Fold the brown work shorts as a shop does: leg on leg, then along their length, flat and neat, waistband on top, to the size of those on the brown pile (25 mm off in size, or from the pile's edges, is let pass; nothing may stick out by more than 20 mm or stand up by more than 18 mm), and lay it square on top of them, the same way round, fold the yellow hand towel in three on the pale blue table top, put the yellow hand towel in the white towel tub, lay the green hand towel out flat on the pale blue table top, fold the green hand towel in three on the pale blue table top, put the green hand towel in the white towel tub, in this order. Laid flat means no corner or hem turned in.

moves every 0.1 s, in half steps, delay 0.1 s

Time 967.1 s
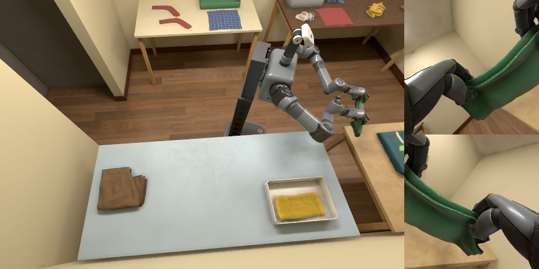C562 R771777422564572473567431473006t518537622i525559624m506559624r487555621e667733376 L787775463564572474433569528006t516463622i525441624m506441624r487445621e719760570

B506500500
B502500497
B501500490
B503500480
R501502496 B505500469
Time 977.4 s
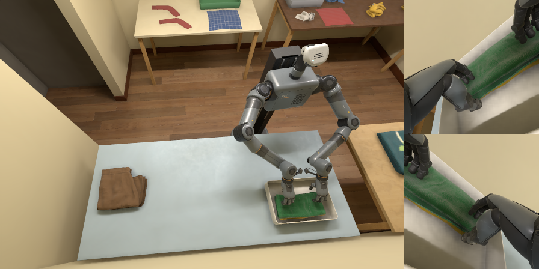C562 R633818307501599489508489401052t517513624i527581625m506581625r484581621e559734377 L677816311501599489492511599055t516489624i527418625m506417625r484417621e734762410

Rt500487500i501512500m500513500r499512500 Lt500511500i501489500m500489500r499489500
R500500500
hold
hold
R500488500502500499500t500500499i500499500m500498500r500499500 L500490502502502500500t501498500i500502500m500502500r500502500
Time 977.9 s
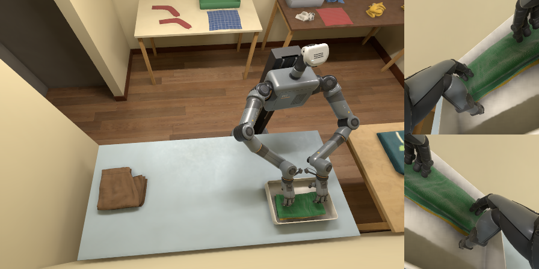C562 R634818307501599489508489401077t516500624i528593625m506594625r483593621e559734377 L677816311501599490491510599077t516500624i528407625m506407625r483406621e734762410

R500478500504500499500t501500500i500499500m500499500r500495500 L500478500504502501500t501495501m500501500r501506500
R500466498506500501500t500505500i500497500m500498499 L500468498506500501500t500498500i500502500m500502500r500501500
R500462498510500500500t500504500i500496500m500496500r500497500 L500464500510500500500t500494500i499507500m500507500r500505500
R502470500513500499500t500509500i499492500m500491500r500496500 L500470502512500503500t500490500i499511500m500512500r501509500
R501482504515500495500t500511500i499489500m500488500r501493500 L499480506515500508500t500499500i500501500m500500499r501506500e502478490
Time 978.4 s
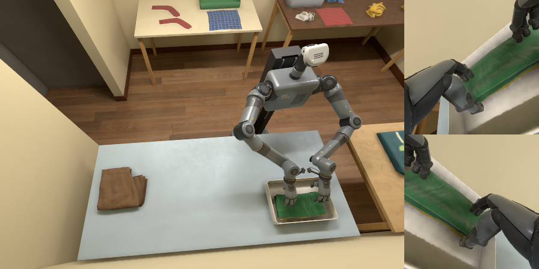C562 R634810307501600497508497400066t517505624i527587625m506588625r484588621e558728377 L677809311500600497492503600061t517493624i527415625m506414625r484414621e734758408

R502488509515500495500t500511500i499489500m500488500r501489500 L500488510515500508500t500495500i500503500m500501500r500506500
R503490513515498495500t500510500i499489500m500488500r501488500 L499490514513500507500t500498500i500505500m500505500
R503494513511498496500t500509500i500495500m500495500r500495500e498484501 L496494516511500507500t500492500i499512500m500512500r501508500
R502496511507500497500t500498500r500495500 L497496512507500504500t500490500i499511500m500512500r500505500
Rt500502499i500496499m500498499 L501500506t500490500i500505500m500505500r500506500
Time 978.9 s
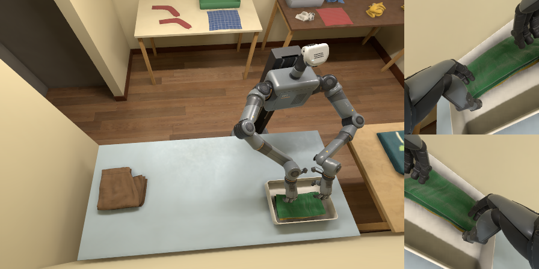C562 R634808311505599509509508401040t517518624i526574625m506574625r485575621e558725378 L676807315494599508492492599043t517485624i526425625m506424625r485423621e735755407

Rt500501500i500497500m500497500 L501502502502500500500t500497500i500503500m500504500r500505500
Rt500502500i500499500m500499500 Lt500497500
Rt500506500i500497500m500499500 Lt500498499i500504499
R500502500t500501500i500499500 L500500500i500501500
R500510500t500504499i500498499m500498500 L500510500t500499500
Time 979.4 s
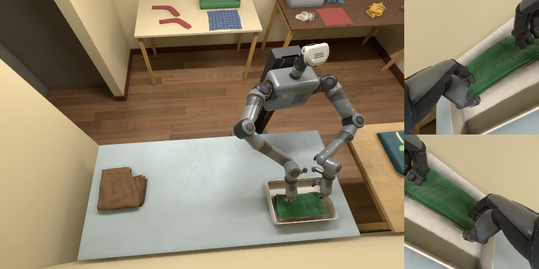C562 R634808311505599509509508401033t517522624i526570625m506572624r485572621e558725378 L676807315493599509493491599033t517478623i526430624m506428625r485428621e735755407

R500522500t500501500i500501500m500499500 L500522500
R500532500t500501500 L500532500
R500536500t500499500m500501500 L499536498
R500534500t500499500i500501500 L500532498
R502526500500500498500 L502524500
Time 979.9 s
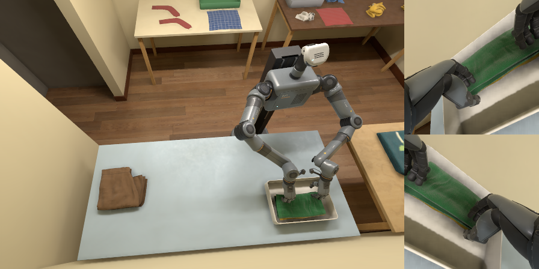C562 R634816311505599509509509401033t517522623i526571625m506572624r485572621e559730377 L676815315493599509492491599033t517478624i526429625m506428625r485428621e733758408

R500514500 L500514502
R500502500500500500500
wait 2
R500500500
R500504500 L500502500
R500506502 L500506500
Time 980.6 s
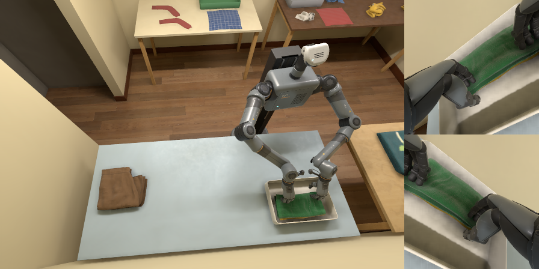C562 R635818311506599509509509401033t517522623i526572625m506572624r485572621e559731377 L676817315493599509492491599033t517478624i526429625m506428625r485428621e733759408

R500508502 L500510502
R500508502 L500510502
R501510502 L500508500
R502510500 L498508500
R500508500 L498508501
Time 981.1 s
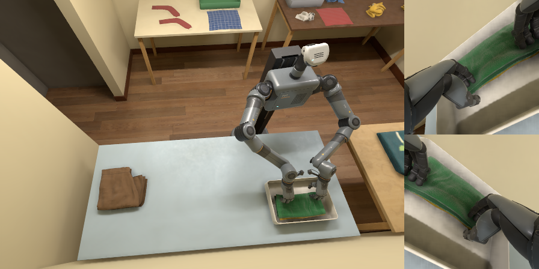C562 R635820311506599509509509401033t517522623i526572625m506572624r485572621e560733377 L676819315493599508492491599033t517478624i526429625m506428625r485428621e732760408

R500508500 L500510502i500499500r500500499
Rr500499499 L500510500
R500506500
R500506500m500500501 L500506502r500499500
R500506500 L500508502
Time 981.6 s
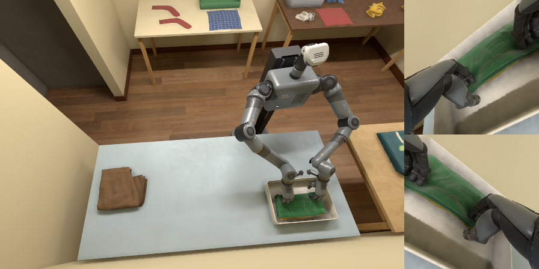C562 R635821311506599509509508401033t517522623i526572624m506572624r485572620e560733377 L676820315493599508493492599033t517478624i526429625m506429624r485429620e732761408

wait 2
Rr500500501 L500506500r500499501
hold
Ri500500501m500501500 L500504500
R500496500 L500498500
R500486500i500501500r500501500 L500488500t500501500i500499500m500499501
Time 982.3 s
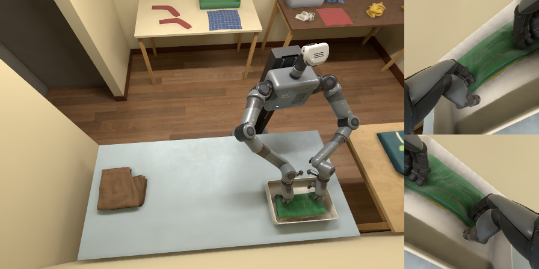C562 R635821311506599509509508401033t517522623i526571625m506572625r485572621e560733377 L676820315494599508492492599033t517478624i526428625m506428624r485428621e732761409

R500474500i500501500m500501500 L500474500
R500464500t500499500i500502500m500502500r500501500 L500464500i500499500m500499500r500499500
R498458500i500501500m500501500 L502458499
R498458500 L500458498
R500468500502500500500 L500466500
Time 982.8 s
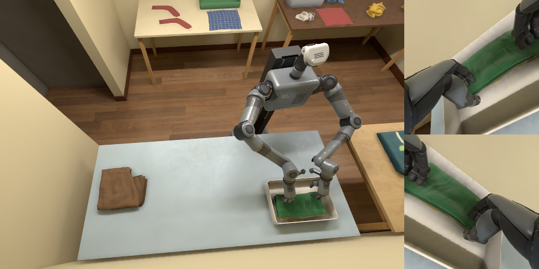C562 R635812311506599509509509401035t517521623i526573625m506573625r485573621e558728378 L676811315493599508493491599035t517479624i526427625m506427625r485427621e734757408

R498478500 L500476500
R500488500 L500488500
L500496500
hold
L500500500500500502500
hold
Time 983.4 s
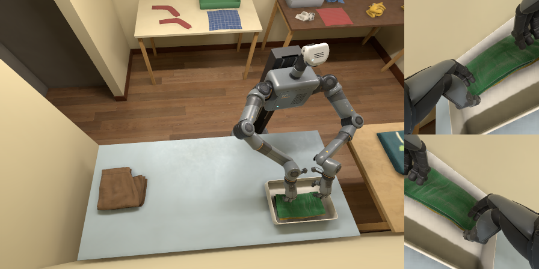C562 R634809311506599510509510401035t517521623i526573625m506573625r485573621e557727378 L676808315493599508493491599035t517479624i526427625m506427625r485427621e735756408

hold
R500492502496500501500t500498500i500502500m500502500r500502500 L500492502497500497500t500502500i500498500m500498500r500498500
R499482504489500502500t500497500r500503500 L501482504491500496500t500503500
R494468509481500504500t500493500i501506500m500506500r499507500 L504468509483500494500t500507500i501493500m500493500r499494500
R490458518476502505500t500498500i500502500m500502500r500502500 L505456515477500493500t500502500i500498500m500498500r500499500
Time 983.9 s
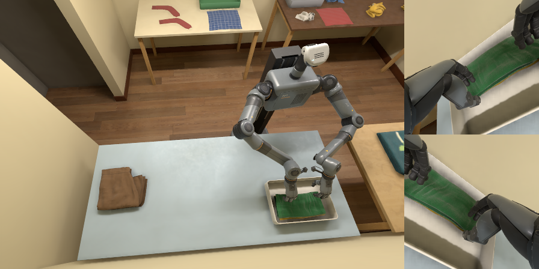C562 R634806311505600505509504400039t517519623i526575625m506575625r485575621e555726379 L676805315495600504492496600039t517481624i526425625m506425625r485425621e737756409

R488454526472502504500t500494500i501506500m500506500r499506500e471482518 L507452524473500492500t500506500i501494500m500494500r499494500
R485454531470500503500t500498500i500502500m500502500r500501500 L509454531473498492500t500502500i500499500m500499500r500498500e537494527
R480456541473500502500t500493500i501507500m500507500r499507500 L511458542475498492500t500507500i501494500m500494500r499493500
R476460552477500501500t500498500i500501500m500501500r500502500 L513460552477500495500t500502500i500499500m500499500r500499500
R471466565480500499500t500493500i501506500m500506500r499506500 L517466568480502497500t500507500i501494500m500494500r499494500
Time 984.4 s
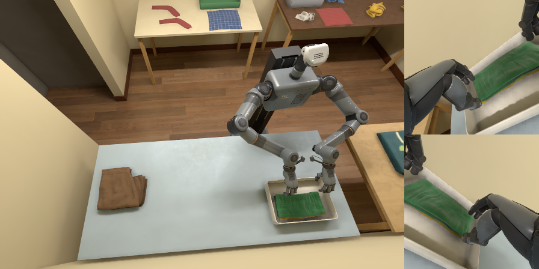C562 R630794319502598479508479403054t517512623i527582625m506582625r484582621e545722386 L679793323502598479492521597053t517488624i527418625m506418625r484418621e747755418

R469470573482500498500t500498500i500502500m500502500r500502500 L519468576482500498500t500502500i500498500m500498500r500498500
R476478560486500499500t500493500i501507500m500507500r499507500 L516478563486500499500t500507500i501493500m500493500r499493500
R482488541492500500500t500489500i501510500m500511500r499511500 L509488541492500500500t500510500i501490500m500489500r499490500e525492533
R492496519t500485500i501514500m500515500r499513499 L504496517t500515500i501486500m500485500r499485500
Rt500488500i501508500m500512500r499511499 L501502504t500512500i501488500m500488500
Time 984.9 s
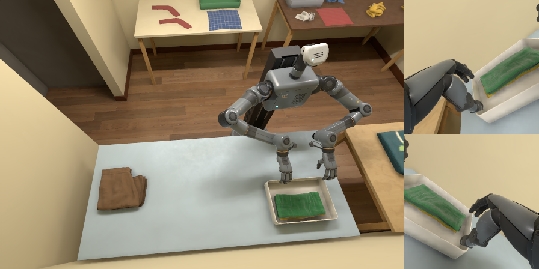C562 R623787334503594465508465407075t516501624i528593625m506593625r483593622e536722394 L683786338502594466492535594074t517498624i528408625m506408625r483408622e756754429

Ri501506500 Lt500507499i501494500r499493499
R500500500500500500500r500503500 Li500498500
R500500500 Lr500499500
hold
R500500500t500498500i500501500m500501500r500502500 L500498500t500502500i500499500m500498500r500499500
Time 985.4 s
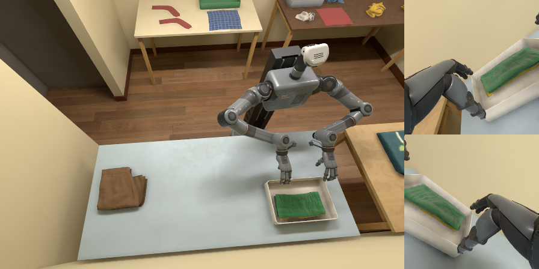C562 R623787333503594466508465406093t516492623i529601625m506602625r482602621e536722394 L683786338503594466492534594093t516508623i529398625m506399625r482398621e756754429

R497494503 L503494503
R494486509t501498499i500502499m500503499r500502500 L506486508t501502499i500498499m500497499r500498500
R491480512t501498500i500503499m500503500r500502500 L507480514t501502500i500497499m500497500r500497500
R489478514i500504499m500503500r500502500e490480516 L507476516r500497500
R489480512t500498499i501505498m500502500r500503500 L507478514t500502499i500495498m500498500r500497500
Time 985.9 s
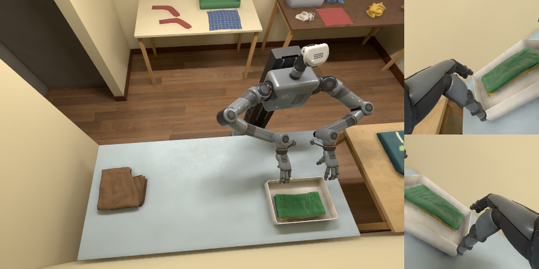C562 R622784335503594466508466406096t517489622i529602625m506605625r482605621e534719397 L684783340503594466492534594096t517511622i529398625m506395625r482395621e757752431

R491484510 L504484509t500502500
Rt500499500m500501500 L503492505
Ri500501500
hold
R500498500
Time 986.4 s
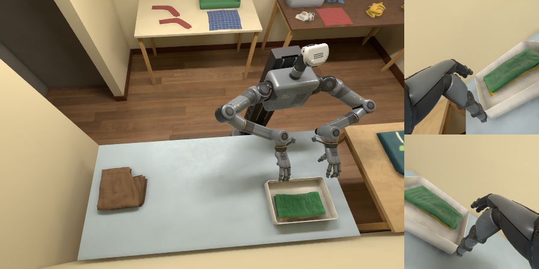C562 R620782337503594466508466406096t517488622i529607623m506607625r482607621e533718398 L685780342503594466492534594096t517513622i529398625m506393625r482393621e758751432

R500498500 B499500500
B493500500
B482500500
L499496504498500500500 B469500500
B457500500
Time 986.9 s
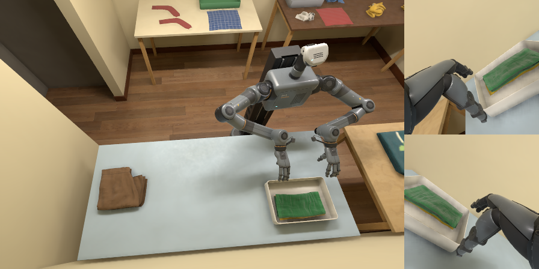C562 R620782341503594466508466406096t517487622i529606623m506607625r482607621e531718406 L684781346503594467492533594096t517513622i529398625m506393625r482393621e757751439

B447500500
B441500500
B438500500
B438500500
B440500500
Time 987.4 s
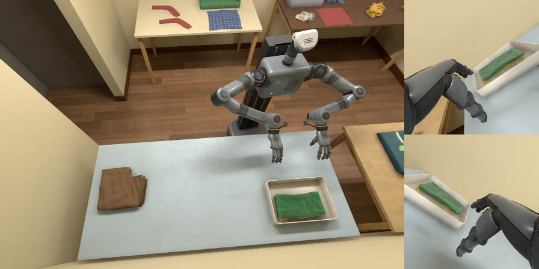C562 R614781372503594466508466406096t517487622i529606623m506607625r482607621e526718437 L679780377503594466493534594096t517513622i529398625m506393625r482393621e751751470

B446500500
B453500500
B464500499
B476500499
L501504494 B489500500
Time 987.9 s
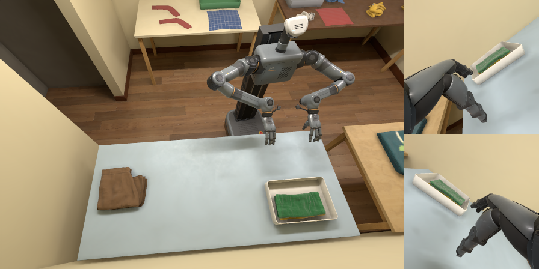C562 R609781398503594465508465407096t517487622i529606623m506607625r482607621e521718460 L674779403503594465493535593096t517513622i529398625m506393625r482393621e747751493

hold
hold
hold
hold
hold
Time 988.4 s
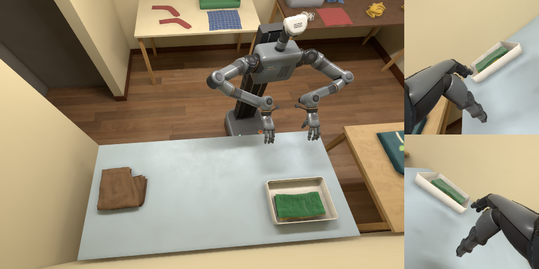C562 R609782398503594466508466406096t517487622i529606623m506607625r482607621e521718460 L674780403503594466493534594096t517513622i529398625m506393625r482393621e747751493

hold
hold
hold
hold
hold
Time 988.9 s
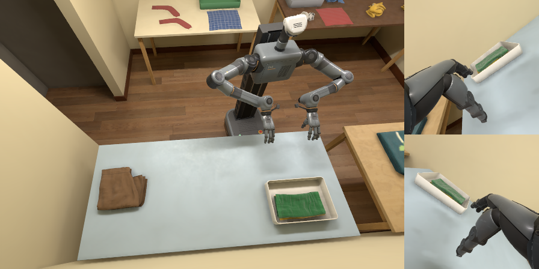C562 R609781398503594466508466406096t517487622i529606623m506607625r482607621e521718460 L674780403503594466493534594096t517513622i529398625m506393625r482393621e747751493

hold
hold
hold
hold
hold
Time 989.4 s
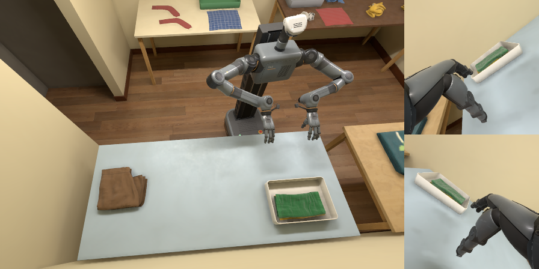C562 R609781398503594466508466406096t517487622i529606623m506607625r482607621e521718460 L674780404503594466493534594096t517513622i529398625m506393625r482393621e747751493

hold
hold
hold
hold
hold
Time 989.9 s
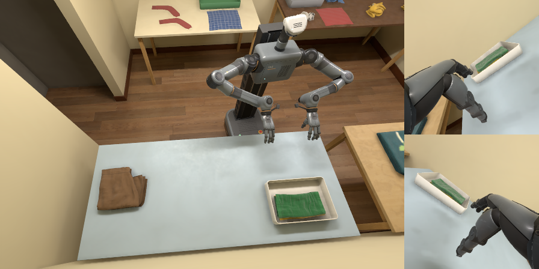C562 R609781398503594466508466406096t517487622i529606623m506607625r482607621e521718460 L674780404503594466493534594096t517513622i529398625m506393625r482393621e747751493

done
